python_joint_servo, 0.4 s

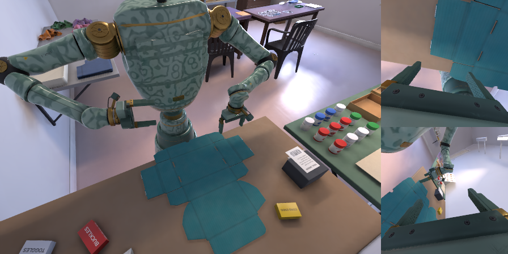R joints 64 85 -101 133 -3 35 -45, 294 -155 280, 18 98 -11, 19 7 98, 110. L joints 42 50 -70 122 86 -108 102, 327 210 75, -1 1 -100, 0 -100 -1, 110. Torso joints 380. Base. Camera 811 -208 723, -64 26 -72, 39 92 -2
right.servo_j([1.125, 1.491, -1.759, 2.319, -0.053, 0.619, -0.785])
right.gripper.move(0.110)
left.servo_j([0.739, 0.871, -1.215, 2.134, 1.503, -1.887, 1.774])
left.gripper.move(0.110)
torso.move(0.380)
base.move(0.000, 0.000, 0.000)

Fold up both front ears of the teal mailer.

right.servo_j([1.002, 1.564, -1.822, 2.346, 0.231, 0.360, -0.501])
left.servo_j([0.738, 0.871, -1.216, 2.136, 1.501, -1.887, 1.775])
